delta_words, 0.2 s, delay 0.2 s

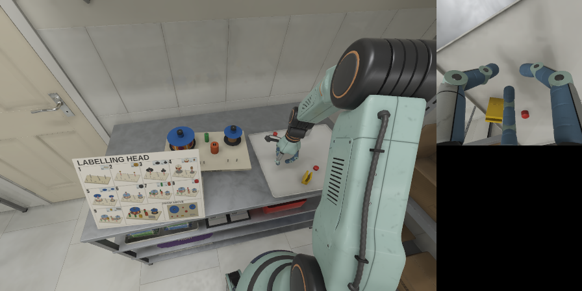R 295 646 466, -1 100 0, 72 0 69, 35, tips 0 -25 147, 22 13 147, -22 13 147. Base. Head -12 50. Camera 1564, 0 76 65, 100 0 0

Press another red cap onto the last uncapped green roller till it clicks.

R right 111 down 14 near 3 tipaway 0 open 1t500500500i500500500m500500500 B500500500
